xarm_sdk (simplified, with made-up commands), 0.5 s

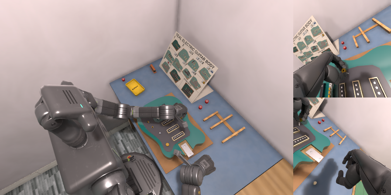R 379 -248 957, 0 0 -100, 100 8 0, 12, tips 18 28 106, 17 66 107, 7 44 74, -10 40 66, -21 39 60. L 472 33 915, 1 1 -100, -97 -25 -1, 9, tips 15 -34 124, 24 -58 126, 6 -58 125, -10 -43 56, -22 -42 51. Base. Camera 126 -319 1890, 21 50 -84, 86 -51 -9
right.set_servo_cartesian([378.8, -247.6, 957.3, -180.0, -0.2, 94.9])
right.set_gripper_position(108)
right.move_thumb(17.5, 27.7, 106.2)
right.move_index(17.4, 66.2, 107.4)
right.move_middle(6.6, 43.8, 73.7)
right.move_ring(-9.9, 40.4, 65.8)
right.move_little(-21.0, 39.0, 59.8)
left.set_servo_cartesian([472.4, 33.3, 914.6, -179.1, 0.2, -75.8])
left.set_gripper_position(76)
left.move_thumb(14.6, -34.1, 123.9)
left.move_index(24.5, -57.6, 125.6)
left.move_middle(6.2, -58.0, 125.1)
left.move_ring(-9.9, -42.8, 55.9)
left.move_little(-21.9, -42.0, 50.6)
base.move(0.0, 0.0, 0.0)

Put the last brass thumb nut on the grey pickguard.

right.set_servo_cartesian([378.8, -247.8, 957.3, -180.0, -0.1, 94.9])
right.set_gripper_position(107)
right.move_thumb(17.6, 27.8, 106.2)
right.move_index(17.1, 66.0, 107.3)
right.move_middle(6.6, 43.8, 73.8)
right.move_ring(-9.9, 40.8, 65.3)
right.move_little(-21.1, 39.5, 59.5)
left.set_servo_cartesian([468.5, 34.5, 911.7, -178.9, -0.1, -75.8])
left.set_gripper_position(2)
left.move_thumb(16.6, -46.1, 120.0)
left.move_index(22.5, -49.6, 122.6)
left.move_middle(6.0, -52.5, 122.8)
left.move_ring(-10.0, -43.0, 55.8)
left.move_little(-21.4, -41.6, 50.8)
base.move(0.1, 0.0, 0.0)
